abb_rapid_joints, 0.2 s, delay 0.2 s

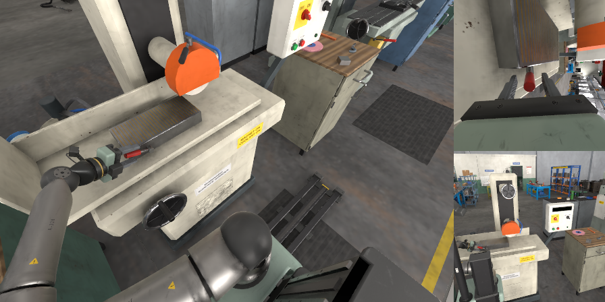R joints -84 85 -88 110 32 51 -12, 514 66 64, 26 -83 -49, -1 -51 86, 52. Torso joints 483. Base. Camera -12 100 617, 45 -41 -79, -67 -74 0
MoveAbsJ [-84.4,85.3,-87.8,110.2,31.7,51.2,-11.5], vmax, fine, tool0;
g_MoveTo 51.8;
Set_torso [483.3];
Set_base [0.0,0.0,0.0];

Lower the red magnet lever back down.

g_MoveTo 3.4;
Set_base [0.0,-0.2,0.0];
